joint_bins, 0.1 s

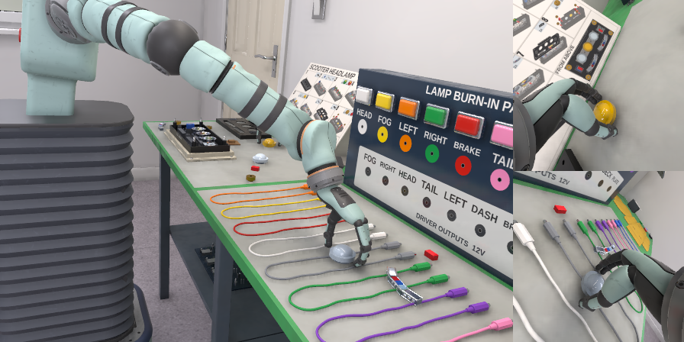R joints 49 77 -75 52 78 -51 97, 462 -707 17, 0 1 -100, 27 -96 0, 60, tips 12 3 105, 18 75 106, 3 76 106. L joints 77 23 -82 55 73 -42 42, 634 15 16, 0 0 -100, -87 49 0, 55, tips 12 -5 105, 18 -73 106, 3 -73 105. Torso joints 245. Base. Camera 34 -1283 381, 38 87 -31, 92 -37 7

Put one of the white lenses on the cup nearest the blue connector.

128 128 128 128 128 128 128 189 128 128 128 128 128 128 128 128 128 128 128 128 129 128 128 129 177 128 128 128 128 128 128 128 128 128 128 128 128 128
